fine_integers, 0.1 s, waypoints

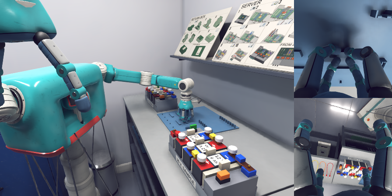R 386 -419 1275, 0 0 -100, 0 100 0, 126, tips 0 -73 123, 72 0 123, 0 72 123, -72 0 123. L 541 343 880, -1 -1 -100, 97 -26 -1, 14, tips 0 12 122, 15 0 123, 0 -16 123, -16 0 123. Base. Camera 587 -578 1341, -27 91 -32, 96 26 -7
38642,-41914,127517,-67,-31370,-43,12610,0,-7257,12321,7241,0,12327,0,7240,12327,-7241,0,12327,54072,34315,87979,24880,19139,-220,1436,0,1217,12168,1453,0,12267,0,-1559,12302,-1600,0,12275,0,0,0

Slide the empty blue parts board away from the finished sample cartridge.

38672,-41850,127530,-67,-31355,-35,12610,0,-7253,12323,7235,0,12329,0,7235,12329,-7235,0,12329,55381,35198,87744,24794,19298,-114,0,0,169,11613,-432,0,11163,0,414,11149,331,0,11187,80,1,0
